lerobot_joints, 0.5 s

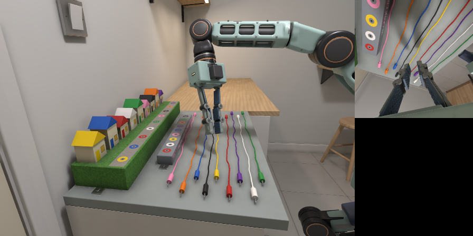R joints 0 38 -3 48 26 103 48, 584 96 90, -15 40 -90, -74 -65 -16, 21. Torso joints 46. Base. Camera 559 659 303, 21 -93 -31, -98 -21 -5
{"j1.pos": 0.0, "j2.pos": 38.1, "j3.pos": -3.2, "j4.pos": 47.6, "j5.pos": 25.8, "j6.pos": 103.4, "j7.pos": 48.4, "grip.pos": 15, "t1.pos": 45.8, "forward.pos": 0.0, "left.pos": 0.0, "turn_left.pos": 0.0}

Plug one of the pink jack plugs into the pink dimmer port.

{"j1.pos": 0.7, "j2.pos": 47.6, "j3.pos": -1.6, "j4.pos": 35.3, "j5.pos": 40.7, "j6.pos": 99.2, "j7.pos": 82.3, "grip.pos": 15, "t1.pos": 45.7, "forward.pos": 0.0, "left.pos": -0.1, "turn_left.pos": 0.0}
